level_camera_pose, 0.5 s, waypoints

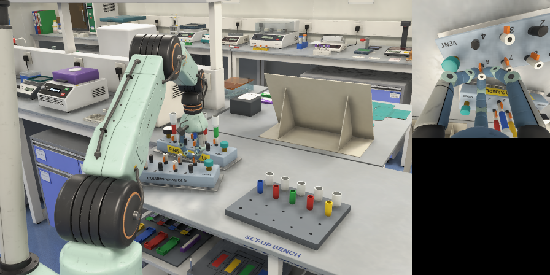R -58 545 1231, -1 100 1, -59 -1 81, 9, tips 0 -12 146, 11 6 146, -10 6 146. Base. Camera 635, -1 37 93, 100 4 0
R485636558499600501441499581009t500500500i500500500m500500500 B500500500

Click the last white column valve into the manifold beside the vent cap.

R486642558499600501441499581000t501509495i486493492m514493492
